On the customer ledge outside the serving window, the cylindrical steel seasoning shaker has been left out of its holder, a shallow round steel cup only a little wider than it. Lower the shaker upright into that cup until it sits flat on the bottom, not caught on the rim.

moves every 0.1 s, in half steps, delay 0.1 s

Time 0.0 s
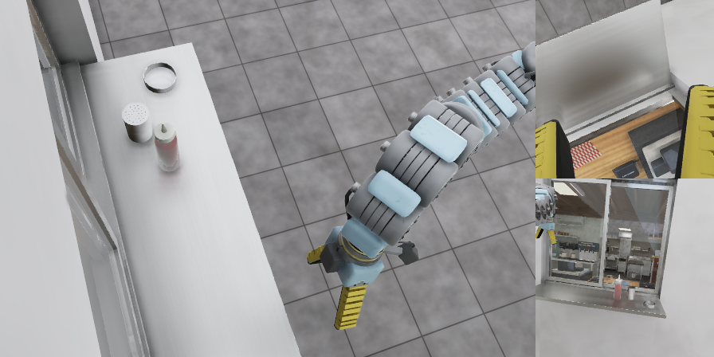C565 R545711296483594470529476407092e592671354

hold
R497502506498504498500
R492506519494510497500
R484512532489518493500
R479518543487526490500
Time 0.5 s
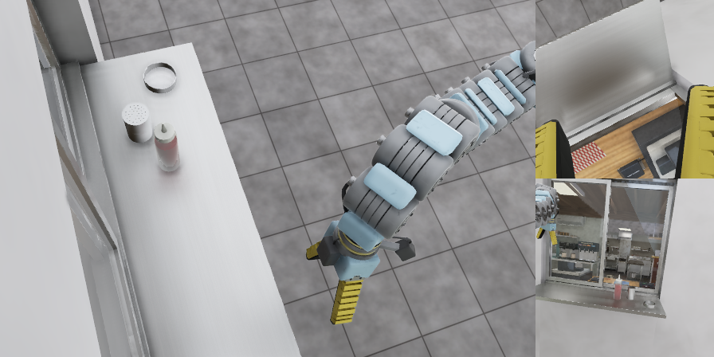C565 R543712300483593467521471407092e592674358

R479522551485528490500
R477524555485530490500
R475526558482532488500
R475524556482532488500e502554530
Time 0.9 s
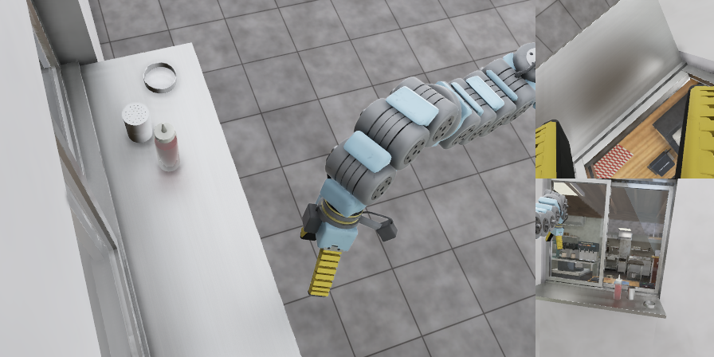C565 R538718312482590460496458409092e592684367

R477528557484530488500e503556524
R479530557484530488500
R478528559484532488500
R477526557484532488500e502550514
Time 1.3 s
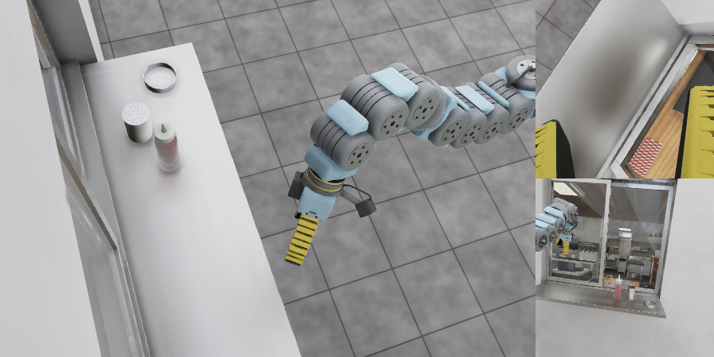C565 R533724325480586453471448419092e593695374

R478528559484532488500e499552508
R480534559484530488500
R480534561486530488500
R480532561486532488500
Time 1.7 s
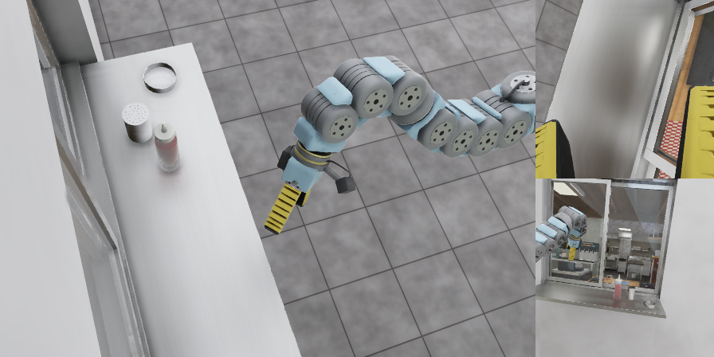C565 R529731338475582448448443436092e593706378

R480530563486532488500
R482534563486532488500
R482534565486532488500
R484534563484532488500e510528543
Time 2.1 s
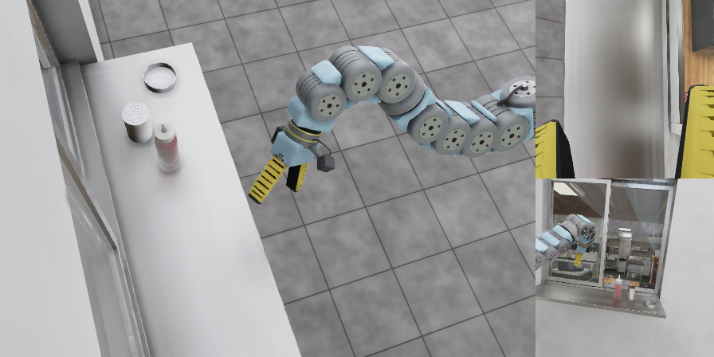C565 R525738352470578445429443458092e594714386

R483534567484532488500
R485534569487532490500
R485532567487532490500
R487536568486532488500
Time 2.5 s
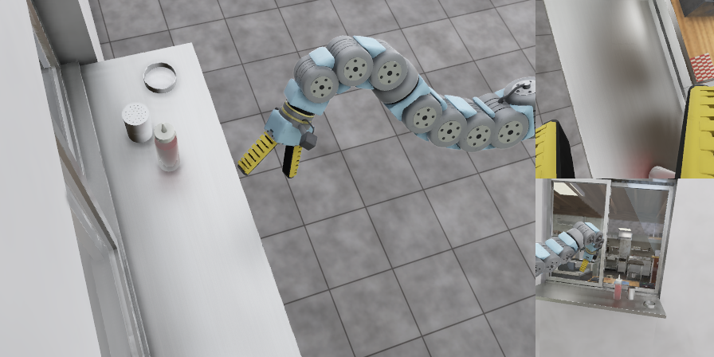C565 R521745367463575445417447483092e596720395

R487536568486532488500
R489534568485532490500
R489534572487534490500
R489532572487534490500
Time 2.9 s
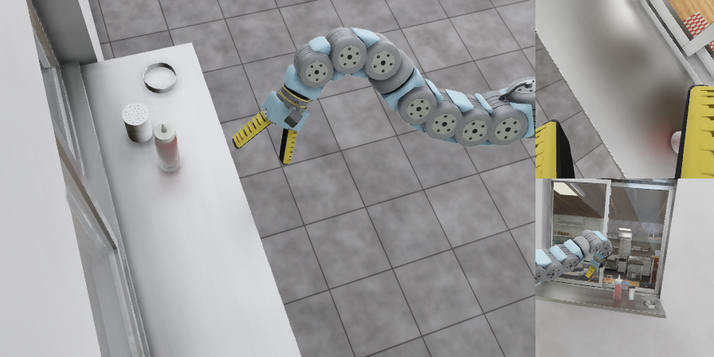C565 R518753383456572447412454511092e598727404

R491534572487532490500
R494534573487532490500
R492532574487534490500
R494532575487534490500
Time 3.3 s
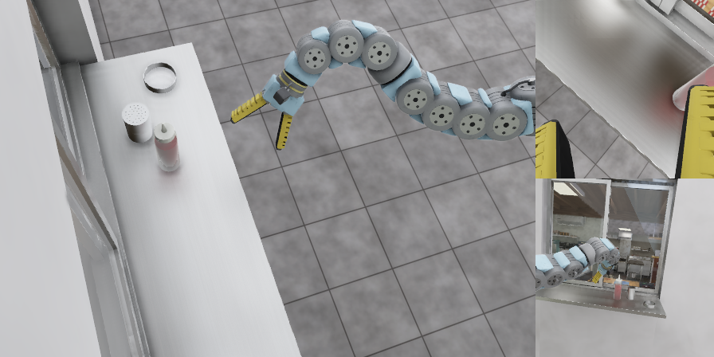C565 R516760399449571451414464537092e601731414

R496532577487534490500
R496530575487534492500e517510538
R496530575489532491500
R498528579489532491500
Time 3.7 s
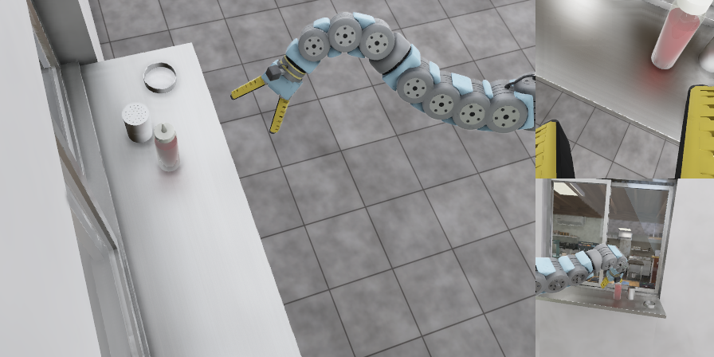C565 R516768416443570457424476561092e604734423

R498524579487534492500
R501526581487534492500
R499522581489534491500
R499520581489536491500
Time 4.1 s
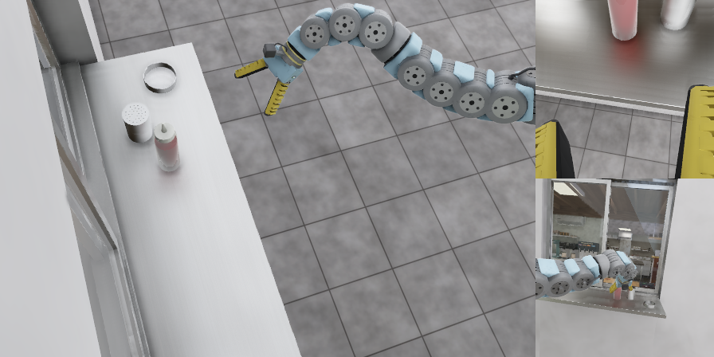C565 R515773434438570466442488580092e607735433

R502522578489534491500
R504520574489532493500
R502510564491526495500
R504508548494520497500
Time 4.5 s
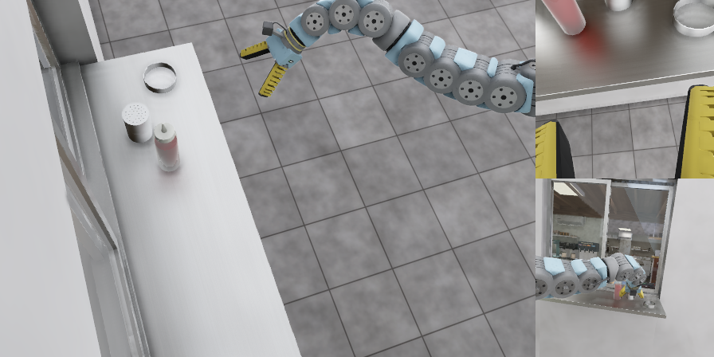C565 R516777450435571474462499592092e609734441

R500504528498512498500
hold
R500500500
hold
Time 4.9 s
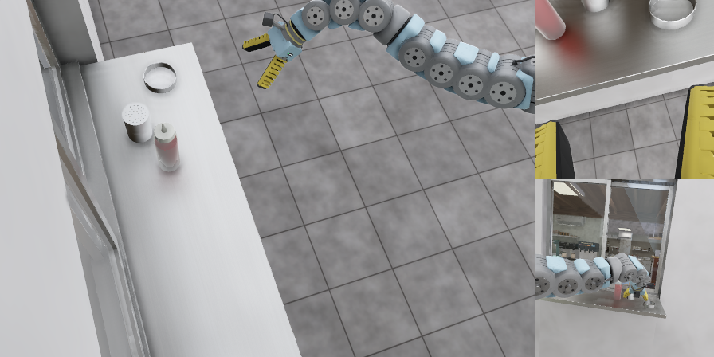C565 R516778454434572477467500594092e609734442

hold
B503500500
B511500500
B523500500
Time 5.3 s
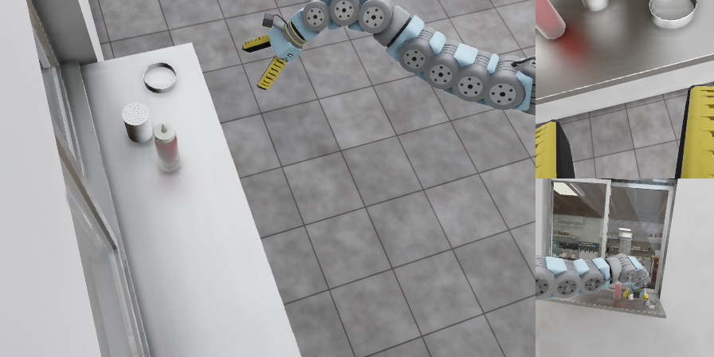C565 R515778453434572477467500594092e608734442

B534500500
B543500500
B551500500
B558500500
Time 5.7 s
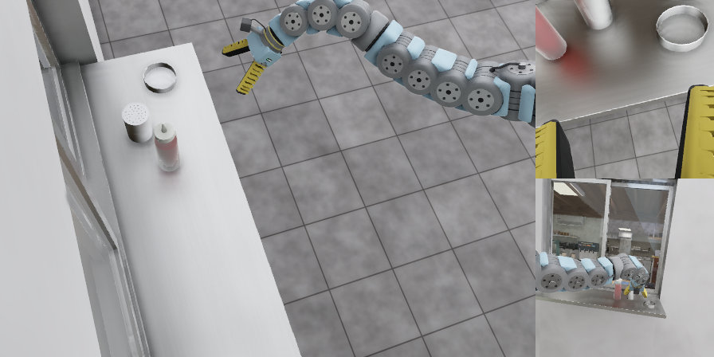C565 R497778447434572477467500594092e590734436

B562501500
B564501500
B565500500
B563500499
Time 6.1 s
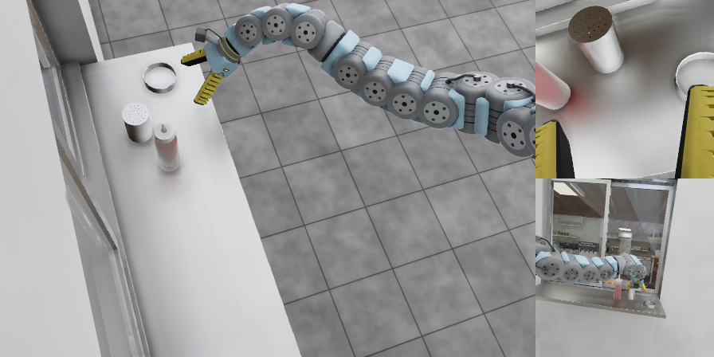C565 R470778438434572477467500594092e564734426

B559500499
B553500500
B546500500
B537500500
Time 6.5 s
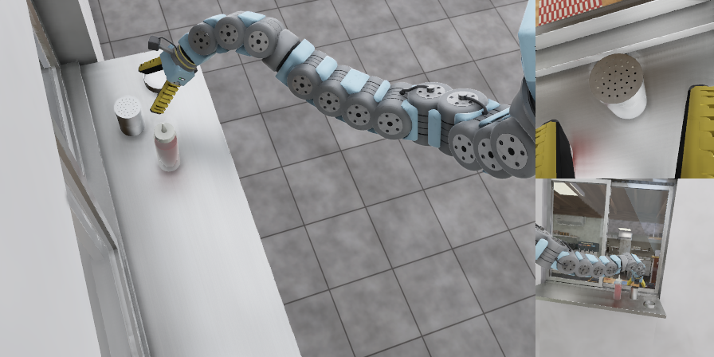C565 R447778430434572477467500594092e541734418

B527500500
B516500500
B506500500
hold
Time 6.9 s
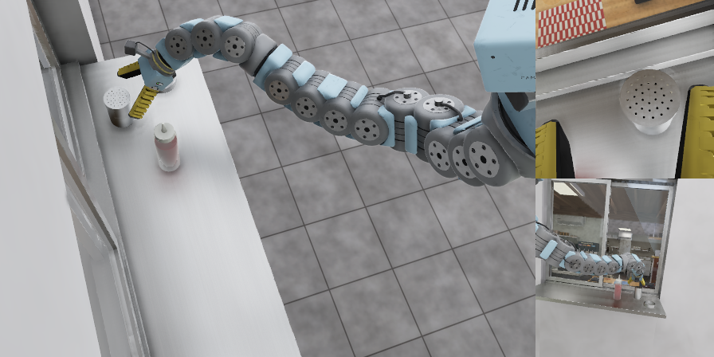C565 R439778427434572477467500594092e533734416

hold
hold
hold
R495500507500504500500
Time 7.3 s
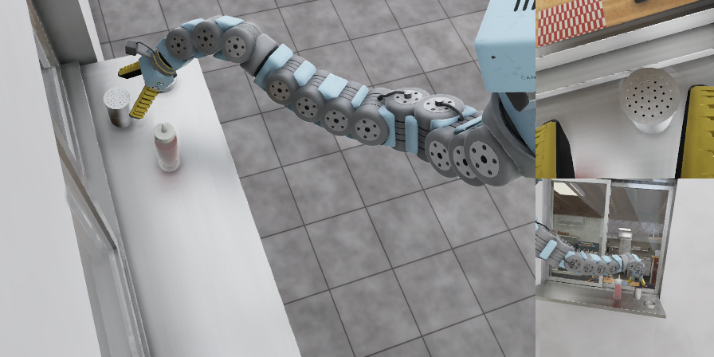C565 R440778428434572477467500594092e533734416

R492502515500510500500
R487504520500514500500
R485506520500516500500
R484502514500514500500
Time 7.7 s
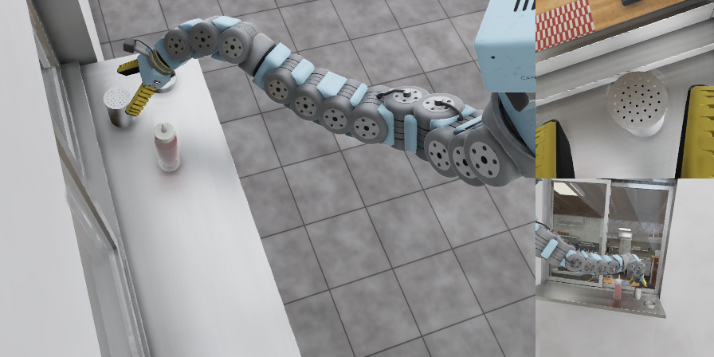C565 R437779432432572483476500597092e532733416

R487502506500510500500
R492502501
hold
hold
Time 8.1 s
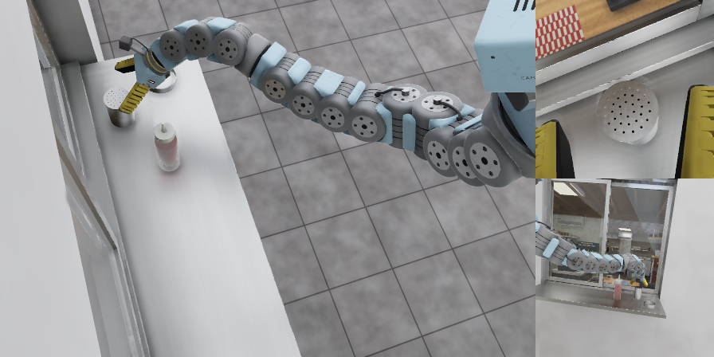C565 R435779432432572486480500598092e531733416

hold
R494518499
R488534498500500502500
R483546496501500504500
R483554496501500504500
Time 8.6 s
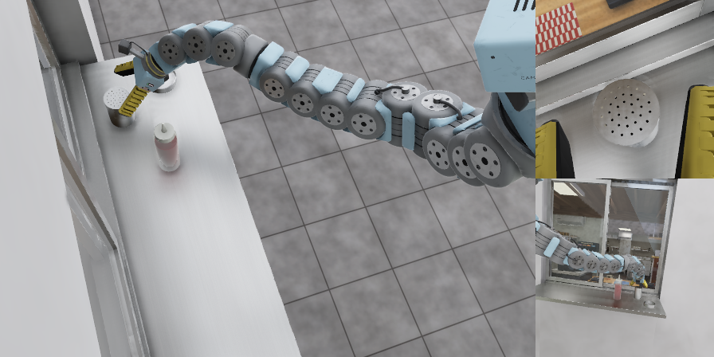C565 R433784432431571486480500598092e529732417

R483556496
R486548498500502502500
R488534500500502502500
R492524499500502502500
